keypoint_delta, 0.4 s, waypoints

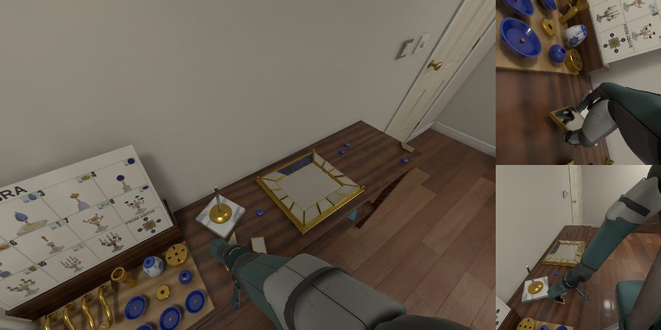R -60 664 251, 20 92 34, -87 0 50, 27, tips 15 17 124, 15 73 125, 7 44 63. Base. Head 57 46. Camera 1514, 0 72 70, 100 0 0

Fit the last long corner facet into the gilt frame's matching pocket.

R620475556485510449529511453t500511499i502490498m500500500 B500500500 E500500
